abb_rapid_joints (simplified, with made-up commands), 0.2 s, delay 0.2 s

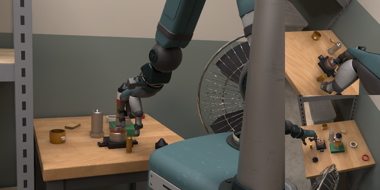R joints -1 13 141 -14 0, 481 19 73, 4 0 -100, 100 1 4, 36, tips 15 11 124, 15 82 125, 6 44 74. Torso joints 625. Camera -292 488 334, 82 -54 -19, -54 -84 5
MoveAbsJ [-0.5,13.3,141.4,-14.1,0.1], v10, fine, tool0;
g_MoveTo 36.4;
Set_thumb [15.0,11.3,124.3];
Set_index [14.9,81.9,125.4];
Set_middle [6.2,43.5,73.8];
Set_torso [625.0];

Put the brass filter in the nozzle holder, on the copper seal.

MoveAbsJ [-0.5,14.4,141.5,-15.0,0.1], v30, fine, tool0;
g_MoveTo 36.0;
Set_thumb [15.3,11.0,124.3];
Set_index [14.9,82.5,125.4];
Set_middle [6.2,43.5,73.3];
